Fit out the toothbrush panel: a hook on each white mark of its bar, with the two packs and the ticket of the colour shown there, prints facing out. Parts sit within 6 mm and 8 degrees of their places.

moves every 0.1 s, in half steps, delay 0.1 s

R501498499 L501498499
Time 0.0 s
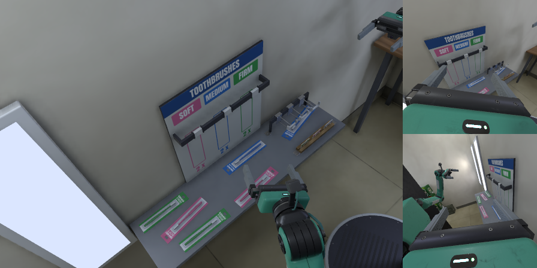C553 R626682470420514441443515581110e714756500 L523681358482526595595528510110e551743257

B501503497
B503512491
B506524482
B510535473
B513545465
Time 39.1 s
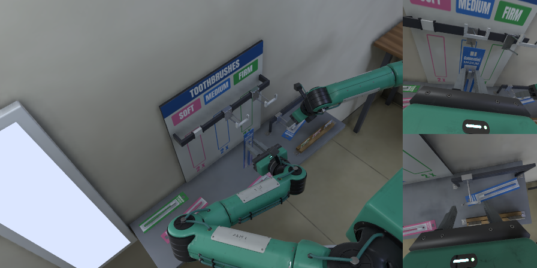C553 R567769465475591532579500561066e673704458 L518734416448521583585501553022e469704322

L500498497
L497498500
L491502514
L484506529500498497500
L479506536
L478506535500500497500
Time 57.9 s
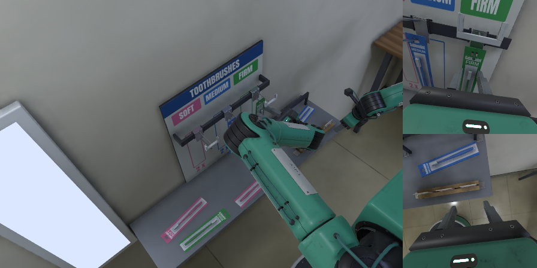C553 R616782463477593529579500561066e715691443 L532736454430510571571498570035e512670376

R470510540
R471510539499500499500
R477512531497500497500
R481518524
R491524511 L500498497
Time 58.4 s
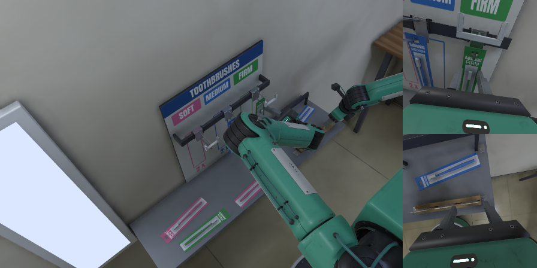C553 R609785474479594527579500561066e706695448 L532736454430510571571498570035e512670376

R499526501500502500497
R500524497
R500522497500500500497
R500514497e491502505
hold
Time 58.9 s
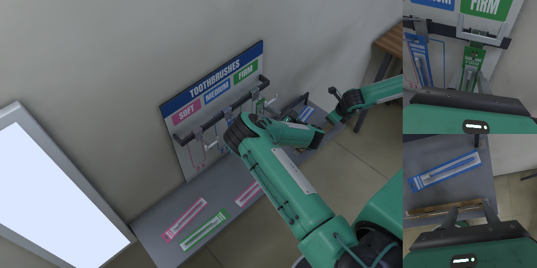C553 R608792475480594526580500560059e703699449 L532736454430510571571498570035e512670376

hold
R500496497500500500497
hold
R500498497501500501497
hold
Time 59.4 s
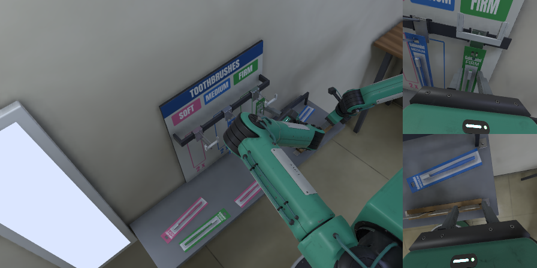C553 R608792475479594527580501561053e703698449 L532736454430510571571498570035e512670376

R500498497500500500497
hold
R500498497501500499497
hold
R500498497500500500500
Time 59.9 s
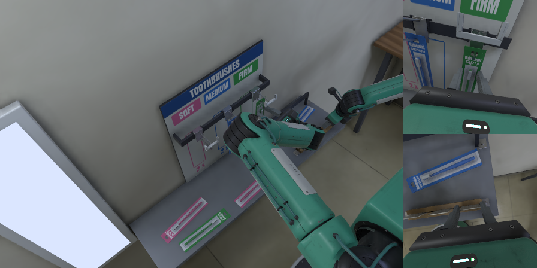C553 R608792475479594527580500561049e702698449 L532736454430510571571498570035e512670376

hold
hold
R500478497 L513500479
R499458496 L528504462499500499500e510498504
R496440496 L532506455493504498500
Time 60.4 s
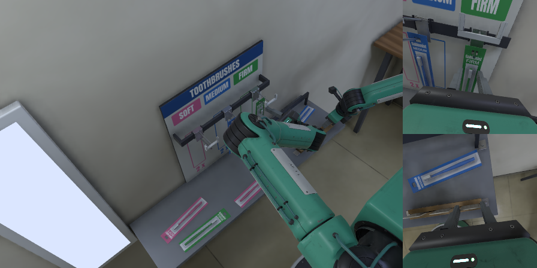C553 R608790475479594527580500561049e703698449 L534737452430510571571498570035e512670376

R493432493 L526504461486508500500
R479418487 L516506468477510500500
R464412477e488476511 L508512473470514498500
R451408469e477480517 L500514475465516498500
R444414465e466484522 L495514472465516498500
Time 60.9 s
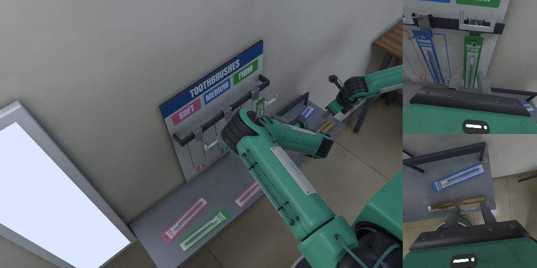C553 R603770471479594527579500561049e705692450 L540739443438525574578510562035e511665375

R440420461 L492518469463514496500
R436422456 L487518466463514496500
R433426453501502501500 L482520464463514496500
R432430452 L478520463465514495500
R430432451 L474522461463512496500
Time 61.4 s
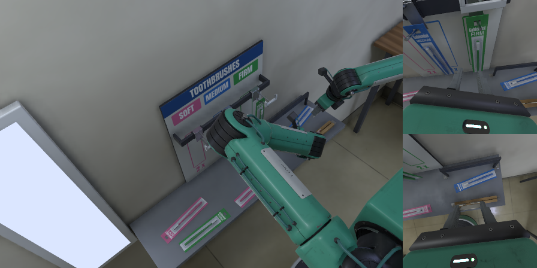C553 R587749460479594528580500560049e693690456 L537745436449551569586526545035e502656368

R430434451e419484528 L471524461463512496500
R430436451e413482525 L470524457465514495500e470474468
R429436449 L467524457465514495500
R427438448 L464526454465514495500e456498460
R426440449 L461530451465514495500e437526449
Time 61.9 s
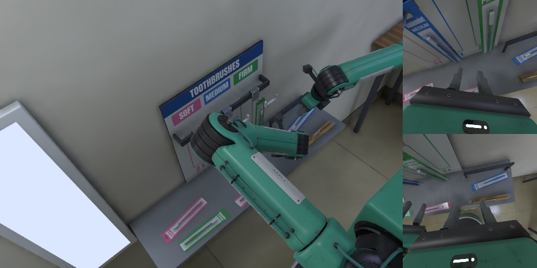C553 R569732447479594527580500560049e671686462 L529751425459573554591534523035e494649360

R423442449501498501500 L459532448465516495500e432542444
R423442449 L456532448466518497500e435546441
R425442450 L454534447466518497500e438548438
R422444453 L453534445466520497500e450538442
R417448455 L452536444468522495500e457536444
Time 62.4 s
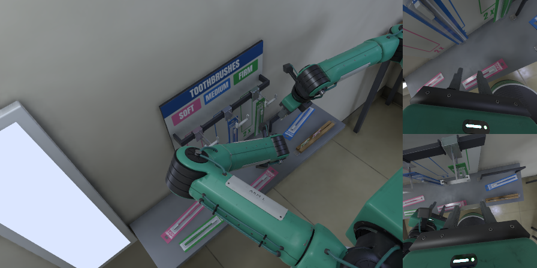C553 R549717434478594528579500561049e645680463 L517760412469589533594533498035e477658344

R416450459501500501500 L452536444470524495500e463532447
R412450463 L449538444470524495500e464536446
R410456467501500501500 L449538441472526497500e470534448
R411462474 L449538441475528497500e474532450
R417466480501500501500 L450538442477530497500e476534449
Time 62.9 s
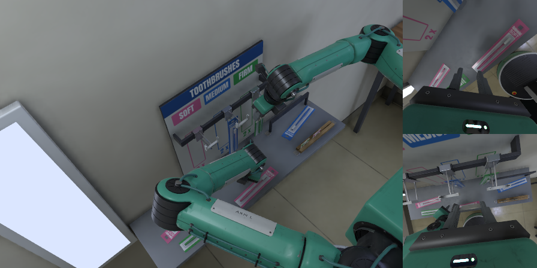C553 R525705424478593528579500561049e618672457 L503771397478597514592525469035e467667329

R434474486 L450538442477532497500e478542449
R453484492 L450536442479534498500e480544444
R479492498501500501500 L452536444482536498500
L453534448486536500500e485526450
L454534452489536503500e487530449
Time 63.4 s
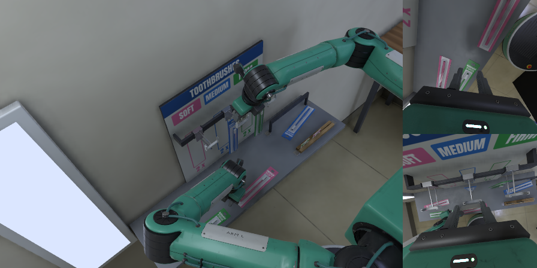C553 R512700421478593529579500561049e604668449 L489781382483599501578514439035e461676314

L457532452490534501500
L465522464493528501500
L476514475497518503500e498514480
L489506488499510501500e498514483
hold
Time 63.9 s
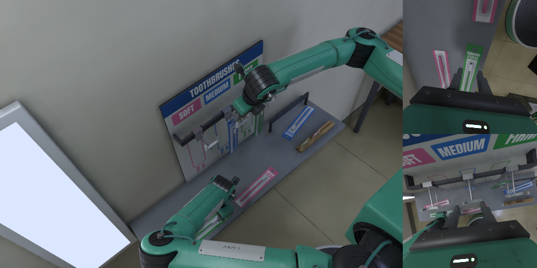C553 R512700421478593529579500561049e605668449 L480788373482598499560510421035e459680304

hold
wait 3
R506500500 L506498500
R508500500 L507498502
hold
hold
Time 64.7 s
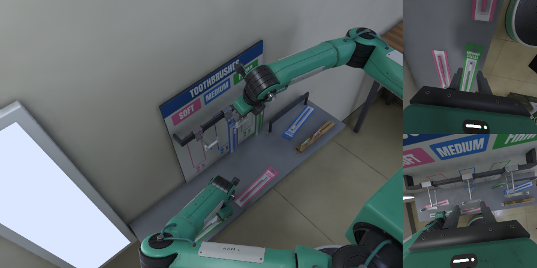C553 R513701421478593529579500561049e605668450 L480788373482598499560510421035e459681303

hold
R498500507493500496500
R495504515487498493500
R498506513
R501508504497500497500
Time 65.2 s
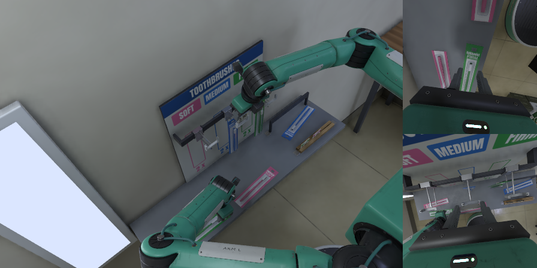C553 R512701423481595525579500561049e605669450 L480788373482598499560510421035e459681303

R504510499
R504514499
R503516500
R503516500
R503512500
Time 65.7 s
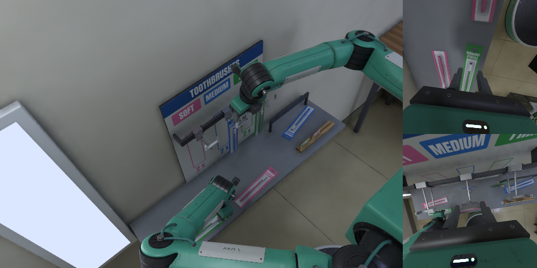C553 R512705423482596523579500561049e605671450 L480788373482598499560510421035e459681303

R504508499
R504504499
hold
hold
R503498500500500500515 L500514500501500501500
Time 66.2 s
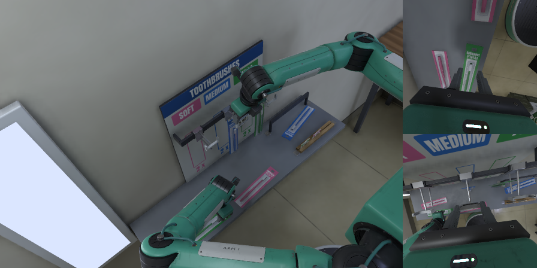C553 R512707423482595523579500561049e605672450 L480788373482598499560510421035e459681303

L497528497503500500500
L497536497504500499500
L497536497504500499497
R504498499 L499532499
L500524500
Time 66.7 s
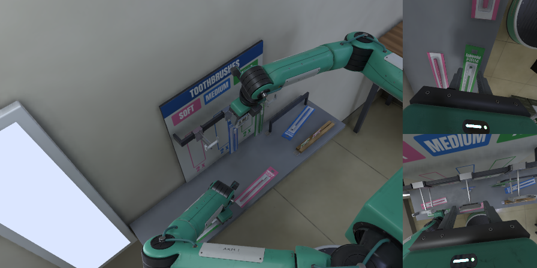C553 R511707423482596523579500561064e605672450 L479796373483598501560512421034e460686303

L503512500500500500497
hold
hold
L501498499500500500497
hold
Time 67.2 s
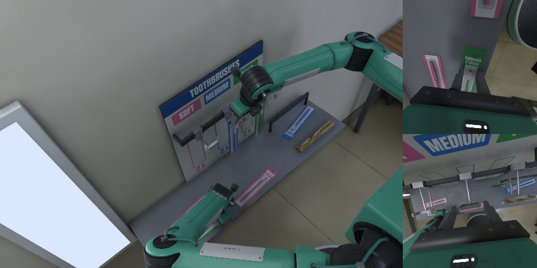C553 R512707423482595523579500561064e605672450 L479799373483599502560512421029e460688304

L501498499500500500497
hold
L503496500501500501497
hold
hold
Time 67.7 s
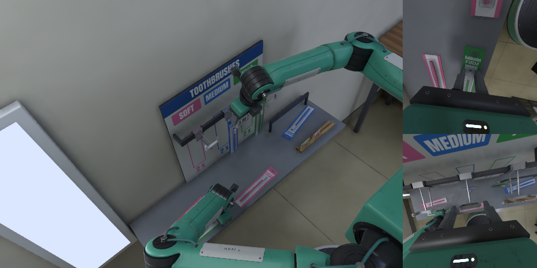C553 R512707423482596523579500561064e605672450 L479799373483598502560512421022e460688303

hold
Le502492517
Le502478526
Le504472533
R504494499 L503494500
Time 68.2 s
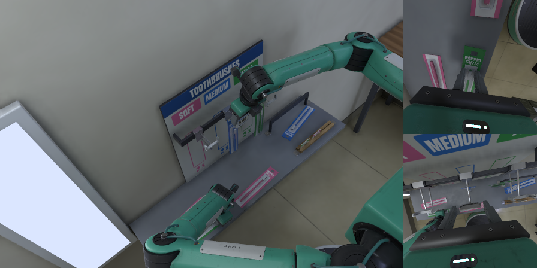C553 R511707423482595523579500561064e605672450 L479799373483598502560512421022e460685305

R507478493 L506476500499498499500
R512458486 L516458502499496493500e495496477
R516444482 L537444506500490483500e494502467
R520440475e500462497 L558438508500486475500
R533448460e511442500 L575434520502486468500
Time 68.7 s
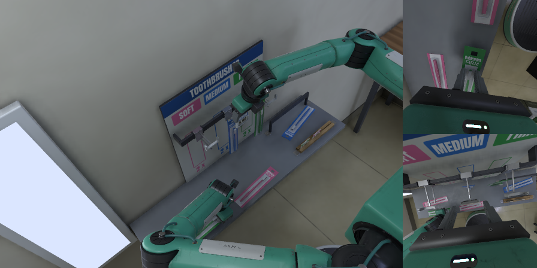C553 R513700421482595524579500562064e605668450 L482792373489599501563508423022e459682303

R546466444e513454502 L587438524502490465500
R552502436499500501500e508490503 L597446526504496463500
R551538435 L601452530508500462500
R541562447 L607462533511504462500
R530568462 L607470533512504463500
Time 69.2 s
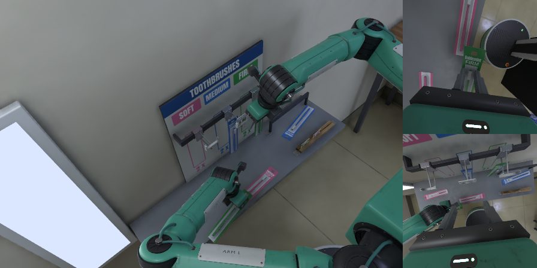C553 R524697407481595524579501562064e607662450 L505777380520598505568490427022e459681302

R520558475499500499500 L611476538513506465500
R514540486 L612480539515508466500e511538531
R507518493 L615484539518508466500e513542534
R504504499 L614488540519506468500e516550534
L614492540519504468500e521562533
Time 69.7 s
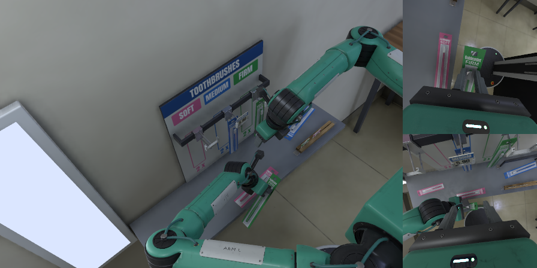C553 R528710402482595523579500561064e607669451 L536771391553583516557479421022e462692310

L611494540520504469500e523564533
L611494540525502471500e529568533
L612494542525500471500e533572532
R504498499 L611494540526496472500
L611492540527494474500
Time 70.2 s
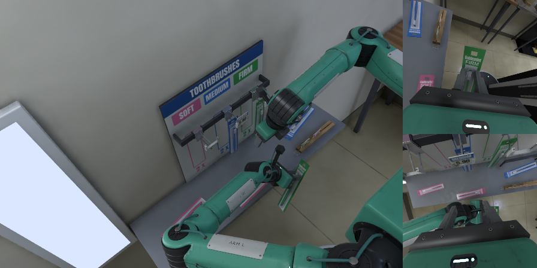C553 R528709402482596523579500561064e607669451 L562769402572564528550481416022e468705317

L608490540527492474500
L605486540526490475500
L601484539527488476500
L593482539527484479500e552550536
L581480533526482481500e538512560
